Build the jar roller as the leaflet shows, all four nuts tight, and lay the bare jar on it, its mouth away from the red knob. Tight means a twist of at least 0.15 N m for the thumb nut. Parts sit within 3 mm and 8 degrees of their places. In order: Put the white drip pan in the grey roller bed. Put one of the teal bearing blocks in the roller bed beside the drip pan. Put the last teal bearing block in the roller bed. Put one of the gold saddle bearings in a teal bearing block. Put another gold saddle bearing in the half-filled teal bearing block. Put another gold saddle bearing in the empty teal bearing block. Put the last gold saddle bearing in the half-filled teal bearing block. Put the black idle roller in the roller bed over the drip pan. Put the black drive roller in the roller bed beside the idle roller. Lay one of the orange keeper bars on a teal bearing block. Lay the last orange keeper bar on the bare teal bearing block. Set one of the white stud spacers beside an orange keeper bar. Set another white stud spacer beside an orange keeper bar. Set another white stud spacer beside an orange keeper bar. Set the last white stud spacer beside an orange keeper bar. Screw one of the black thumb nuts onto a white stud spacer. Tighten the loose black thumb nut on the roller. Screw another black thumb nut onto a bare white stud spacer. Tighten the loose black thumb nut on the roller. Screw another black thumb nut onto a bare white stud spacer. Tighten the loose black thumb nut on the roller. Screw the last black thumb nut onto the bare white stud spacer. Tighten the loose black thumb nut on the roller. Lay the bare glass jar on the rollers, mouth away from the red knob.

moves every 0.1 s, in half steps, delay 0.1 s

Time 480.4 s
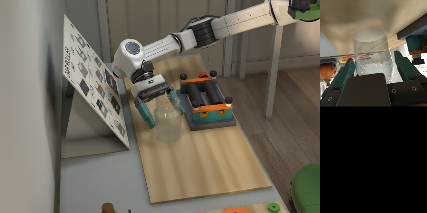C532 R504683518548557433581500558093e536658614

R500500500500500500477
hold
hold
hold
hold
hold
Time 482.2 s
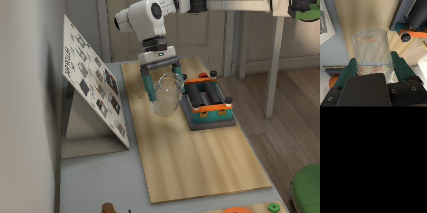C532 R504664522520590461589500546079e528626618

R538490544544514519500
R545496549544514517500
R549498552544514517500
R549498552546512515500
R549498552546512515500
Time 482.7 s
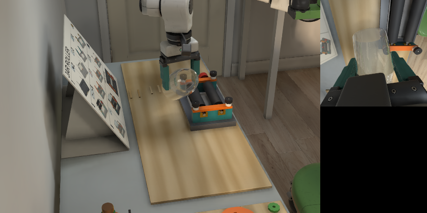C532 R514662534501600498594500534079e528604616

R551496550547514513500
R553494551547514511500
R551494550547514511500
R546500546545512509500
R539508536540510506500
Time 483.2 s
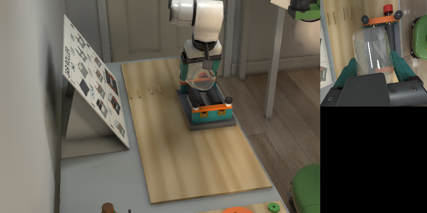C532 R527662548491591540598500522079e528590605

R527522522524506504500
R514532512
R506524503
hold
hold
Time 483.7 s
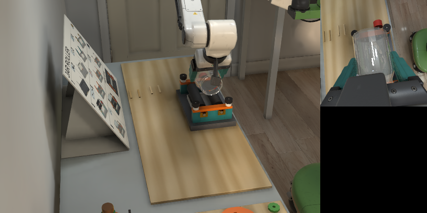C532 R533667553490582556598500517079e526591597

hold
R500500500502502500500
R500504502
R499506504
R499508504
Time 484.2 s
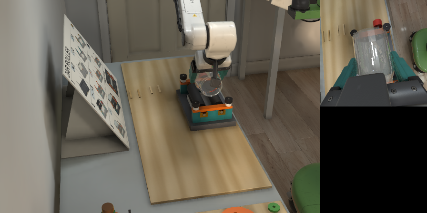C532 R533668553490582556599500517079e526592597

R502510502
R502510502
R500508502
R499508504
R499510504
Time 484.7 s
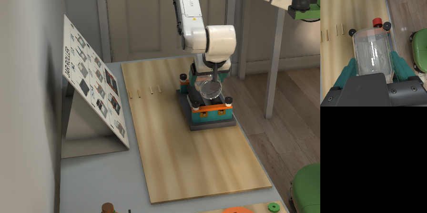C532 R533671554490582556599500517079e525593597

R500510502
R500510500
R500510500
R500510500
R502510498
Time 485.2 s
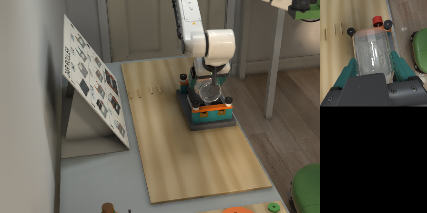C532 R533674555490582556599500517079e525595597

R502508498
R500498500
hold
R500498500
hold
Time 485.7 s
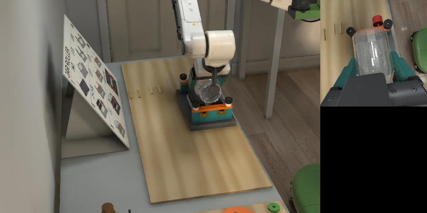C532 R533675555490582556599500517079e524596597

hold
hold
R500500500500500500515
hold
hold
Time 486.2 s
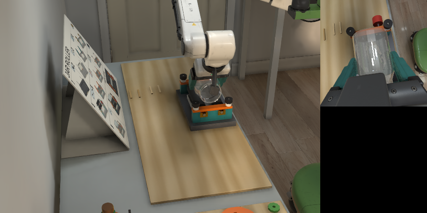C532 R533675555491582556599500517079e524596597

hold
hold
hold
hold
hold
R501490494
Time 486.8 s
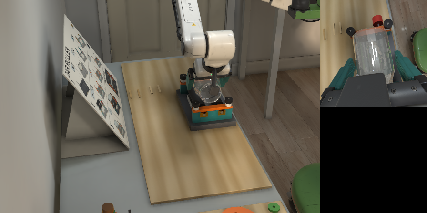C532 R533675555490582556599500517094e524596597

R504474486
R505458479
R504448474
R504438476
R505428483
